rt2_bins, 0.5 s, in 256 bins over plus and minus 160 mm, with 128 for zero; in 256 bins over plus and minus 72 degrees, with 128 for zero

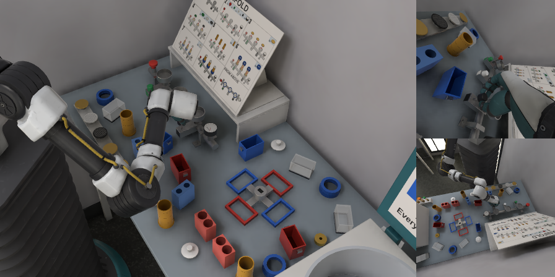R 426 -358 89, 28 -15 -95, 63 77 6, 14, tips 14 32 124, 23 62 125, 6 61 125, -10 43 56, -22 41 51. Base. Camera -556 -792 1186, 63 22 -74, 33 -94 0

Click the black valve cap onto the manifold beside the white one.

0 128 128 125 128 128 128 254 128 127 129 128 128 128 128 128 128 128 128 128 128 128 128 128 128 128
